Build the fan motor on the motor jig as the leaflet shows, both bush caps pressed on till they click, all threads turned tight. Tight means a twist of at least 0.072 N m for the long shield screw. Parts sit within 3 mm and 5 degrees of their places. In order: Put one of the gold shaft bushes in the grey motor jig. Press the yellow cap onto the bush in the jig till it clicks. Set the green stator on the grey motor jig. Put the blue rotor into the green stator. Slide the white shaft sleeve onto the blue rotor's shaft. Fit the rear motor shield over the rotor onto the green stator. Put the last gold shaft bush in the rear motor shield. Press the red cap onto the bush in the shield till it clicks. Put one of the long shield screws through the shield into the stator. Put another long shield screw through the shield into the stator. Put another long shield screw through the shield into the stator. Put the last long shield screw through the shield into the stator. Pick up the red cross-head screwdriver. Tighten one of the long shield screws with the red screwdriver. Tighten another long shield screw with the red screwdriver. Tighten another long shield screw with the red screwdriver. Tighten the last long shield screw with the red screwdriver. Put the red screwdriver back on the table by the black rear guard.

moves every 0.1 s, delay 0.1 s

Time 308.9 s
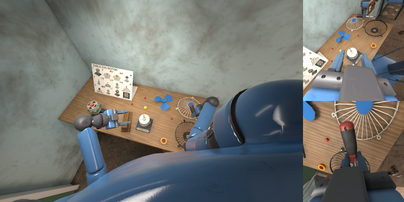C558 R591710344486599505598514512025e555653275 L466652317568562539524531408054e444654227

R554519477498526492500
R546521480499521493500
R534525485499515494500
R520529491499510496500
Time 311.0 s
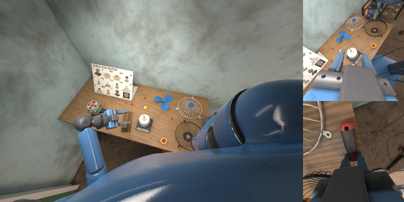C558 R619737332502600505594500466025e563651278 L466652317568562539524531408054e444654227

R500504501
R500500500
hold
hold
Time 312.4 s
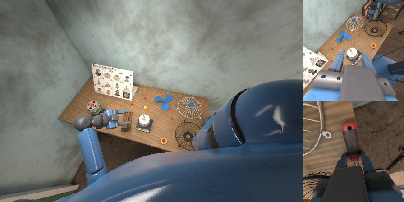C558 R619738332502600505594500466045e564651279 L466652317568562539524531408054e444654227

R501500504
R503499509499500500500
R507498517
R509499524
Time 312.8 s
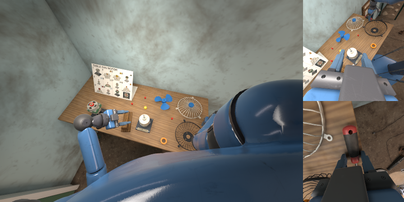C558 R620738334502600504594500466045e565650280 L466652317568562539524531408054e444654227

R510499528
R510499527
R508499522
R505500515
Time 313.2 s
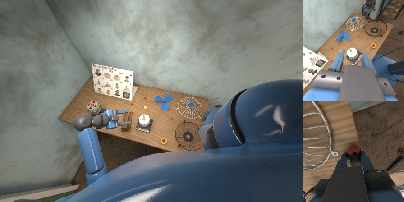C558 R625738346502600504594500466045e573645291 L466652317568562539524531408054e444654227

R503499507
R501499502
hold
R500500500500500500460
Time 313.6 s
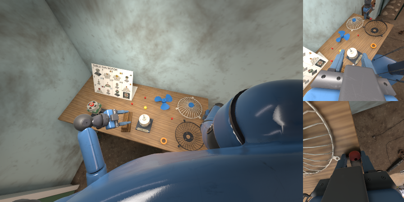C558 R626738349502600504594500466045e577642295 L466652317568562539524531408054e444654227

R500499500500500500460
R500499500500500500460
R500500500500500500460
hold
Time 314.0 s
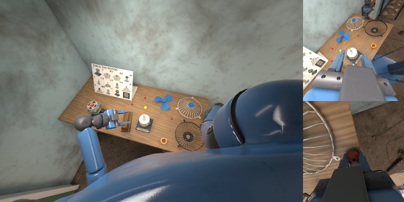C558 R626738350502600504594500466033e577642295 L466652317568562539524531408054e444654227

hold
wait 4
R498500495
R496500490
R493500483500500501500
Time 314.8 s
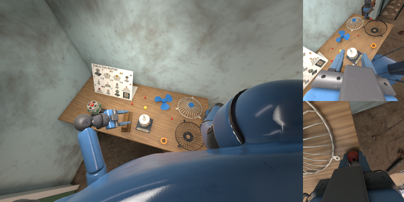C558 R626738349502600504594500466032e576643294 L466652317568562539524531408054e444654227

R491499477
R490499473
R490499472
R491500474500500500500
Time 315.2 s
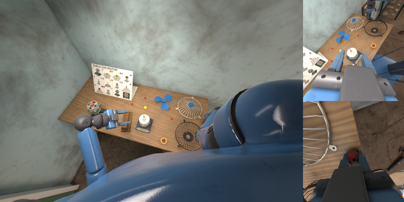C558 R622737340501600504594501466032e569648285 L466652317568562539524531408054e444654227

R492501478
R495501485
R497501491
hold
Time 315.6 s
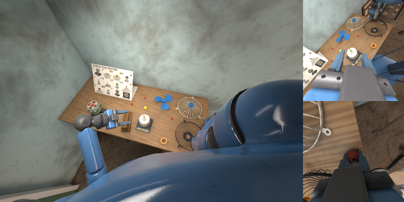C558 R619738330501600504594501466032e562651277 L466652317568562539524531408054e444654227

hold
R500501499
hold
R500501499500500500514
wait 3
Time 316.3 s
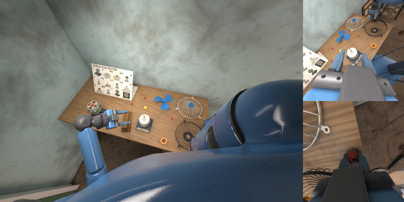C558 R618738329501600504594501466032e562652276 L466652317568562539524531408054e444654227

hold
hold
R500499501
R500494501
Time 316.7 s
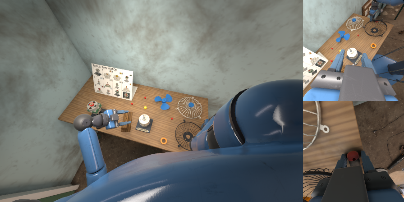C558 R618738329501600504594501466046e562652276 L466652317568562539524531408054e444654227

R500486500
R499477499
R499468499
R500460500
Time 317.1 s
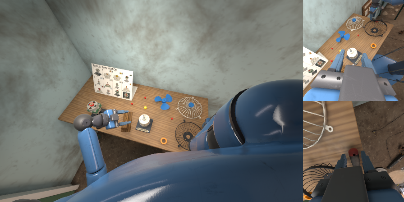C558 R618730329501600504594500466046e560652275 L466652317568562539524531408054e444654227

R500456500500500500534
R500456500
R500458500
R500468500
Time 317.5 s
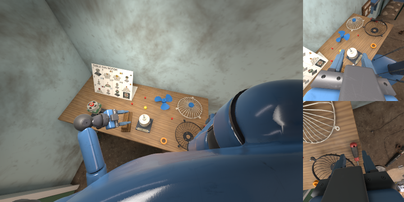C558 R618711329501600505594500466059e558653273 L466652317568562539524531408054e444654227

R500479500
R501490500
R501497501
hold
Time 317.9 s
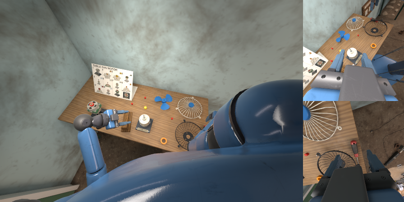C558 R618703329501600505594500466080e558653273 L466652317568562539524531408054e444654227

hold
hold
hold
hold
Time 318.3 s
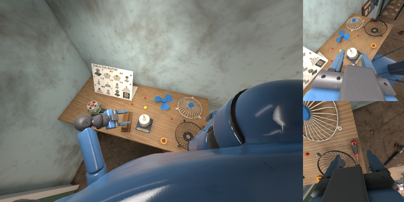C558 R618703329501600504594500466080e558652273 L466652317568562539524531408054e444654227

hold
hold
hold
hold
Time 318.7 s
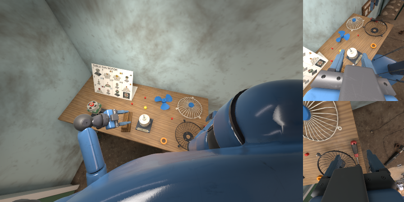C558 R618703329501600504594500466080e558652273 L466652317568562539524531408054e444654227

done
